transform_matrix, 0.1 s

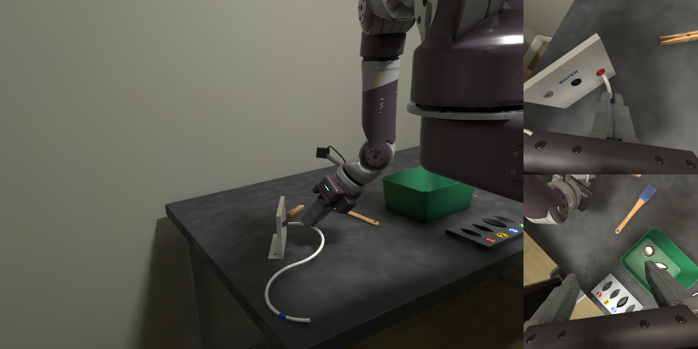R 420 -123 278, 17 33 -93, 88 -47 -1, 94. L 506 157 55, 48 46 -75, 34 -88 -33, 5. Camera -246 537 430, 90 -32 -30, -36 -93 -7
right matrix: 0.441 0.882 0.167 0.420 0.817 -0.472 0.332 -0.123 0.371 -0.011 -0.928 0.278; gripper: 0.094
left matrix: 0.812 0.338 0.476 0.506 0.098 -0.883 0.459 0.157 0.576 -0.326 -0.750 0.055; gripper: 0.005

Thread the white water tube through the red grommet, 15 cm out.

right matrix: 0.441 0.882 0.167 0.420 0.817 -0.472 0.331 -0.123 0.371 -0.010 -0.929 0.278
left matrix: 0.808 0.357 0.469 0.509 0.113 -0.875 0.471 0.162 0.578 -0.328 -0.747 0.056; gripper: 0.000
